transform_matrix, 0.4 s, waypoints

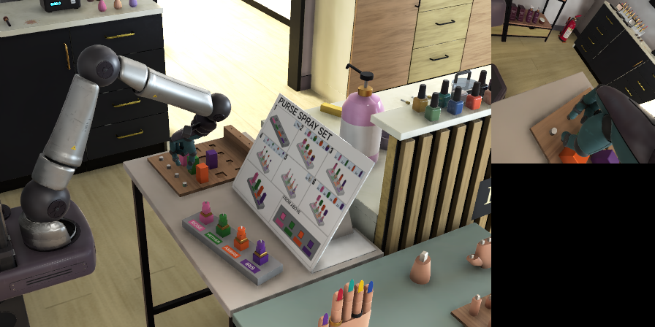R 476 145 87, 0 0 -100, -51 86 0, 13, tips 15 27 124, 15 66 125, 6 43 74, -10 40 66, -21 39 60. Base. Camera -84 -1344 1033, 39 76 -51, 89 -45 1
matrix: -0.862 -0.507 -0.002 0.476 -0.507 0.862 0.000 0.145 0.002 0.001 -1.000 0.087; gripper: 0.013; thumb: 0.015 0.027 0.124; index: 0.015 0.066 0.125; middle: 0.006 0.043 0.074; ring: -0.010 0.040 0.066; little: -0.021 0.039 0.060
base: 0.000 0.000 0.000

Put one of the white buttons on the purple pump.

matrix: -0.863 -0.506 0.000 0.476 -0.506 0.863 0.000 0.146 0.000 0.000 -1.000 0.025; thumb: 0.015 0.026 0.124; index: 0.015 0.067 0.125
